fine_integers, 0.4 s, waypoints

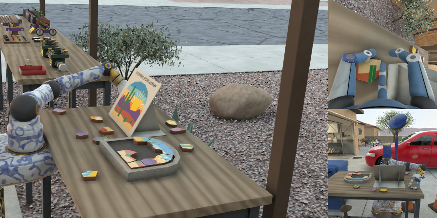R 662 257 29, 57 -55 -61, -39 -83 40, 35, tips 0 -26 147, 22 13 146, -22 13 147. Base. Camera -161 -1830 709, 40 87 -30, 92 -40 6
66196,25740,2865,24034,-2993,9471,3549,0,-2588,14651,2205,1295,14631,-2230,1295,14673,0,0,0

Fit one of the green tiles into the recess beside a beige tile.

66300,25587,4552,24030,-2991,9465,7921,0,-5069,14664,4221,2436,14736,-4141,2434,14680,-1,10,0
